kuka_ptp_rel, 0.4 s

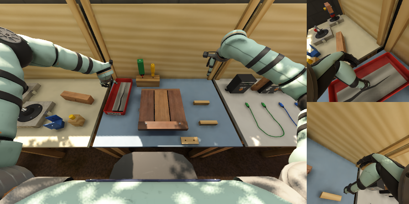R joints 63 65 -48 97 82 -96 91, 570 -309 1096, -1 1 -100, 95 -32 -1, 71, tips 12 -3 105, 18 81 106, 3 81 106. L joints 102 46 -132 83 -112 53 -29, 590 280 962, 40 -30 -86, -3 -95 32, 55, tips 13 -6 105, 18 -73 105, 4 -73 105. Torso joints 335. Base. Head 0 52. Camera 91 -1 1456, 58 0 -82, 0 -100 0

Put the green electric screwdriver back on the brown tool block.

R: PTP_REL {A1 -0.06, A2 -0.01, A3 0.00, A4 -0.05, A5 -0.06, A6 0.10, A7 -0.07}
R: GRIP(71.9)
L: PTP_REL {A1 4.42, A2 8.03, A3 6.35, A4 4.08, A5 -1.02, A6 9.54, A7 -10.16}
L: GRIP(55.4)
